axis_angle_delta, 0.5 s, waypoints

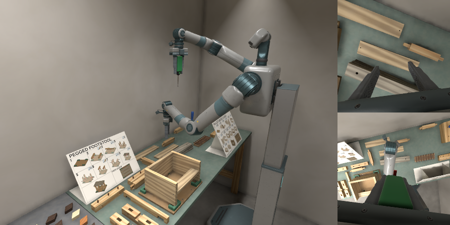R 574 152 675, 0 0 -100, -36 -93 0, 42. L 676 142 147, 0 -1 -100, 48 -88 1, 80. Base. Camera -213 1335 823, 56 -77 -31, -80 -59 1

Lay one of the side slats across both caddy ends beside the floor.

right position: 0.0 0.0 0.1; gripper: 3.2
left position: -0.6 0.9 -1.9; rotation: 0.01 0.00 1.00 36.7
base: 0.0 0.0 0.0
